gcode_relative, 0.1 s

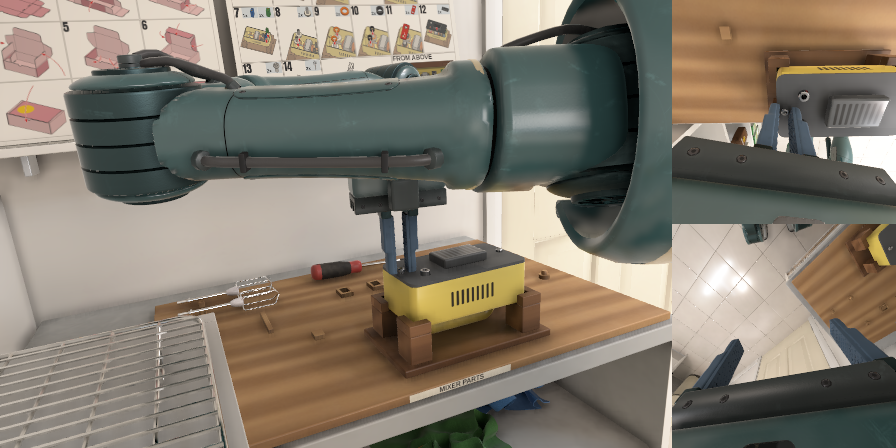R 416 -27 1236, 0 0 -100, 0 100 0, 110. L 285 377 1015, 0 -1 -100, 27 -96 1, 13. Base. Camera -270 352 1213, 95 18 -25, 16 -98 -9

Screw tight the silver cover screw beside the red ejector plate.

T2 G91 G1 X0.0 Y0.0 Z0.0 A0.2 B0.1 C12.8 S13.4
